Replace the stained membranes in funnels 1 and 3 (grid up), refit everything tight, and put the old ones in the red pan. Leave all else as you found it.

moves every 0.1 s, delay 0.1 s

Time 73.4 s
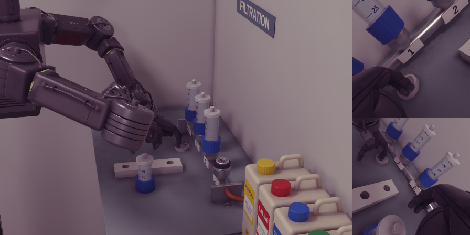C524 R474676596500600500582500557064t512501605i520578606m506577605r492534555l482533549e471619509 L487707658501600500402501479065t513499605i520421605m506422605r492466555l482467550e427622705

L473501501e489499508
L474501501i500502500
L477501501m500501499
L482500501
L487497501
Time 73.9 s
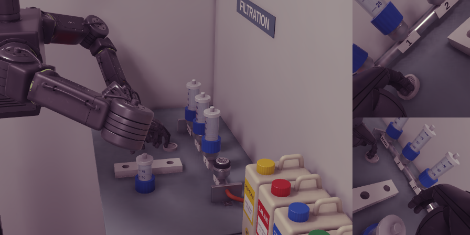C524 R474676596500600500582500557064t512501605i520578606m506577605r492534555l482533549e471619509 L477707658501600500402501479064t513499605i520422605m505423605r492466555l482467550e422623709

L495491500
L503485499500499501500m500500501
L516481499500498501500i500500501
L527480501i500499500e514486495
L532483505500500500500e514486495
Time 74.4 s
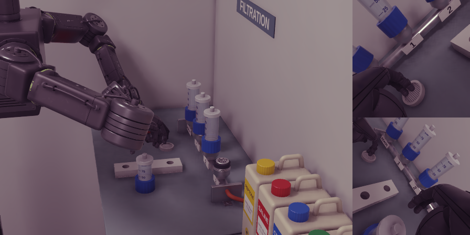C524 R474676596500600500582500557064t512501605i520578606m506577605r492534555l482533549e471619510 L478703658499600500402499478064t513499605i520423606m505423605r492466555l482467550e421621710

L531487509500502499500e511487496
L521492508e506492498
L511495506e502497499
hold
hold
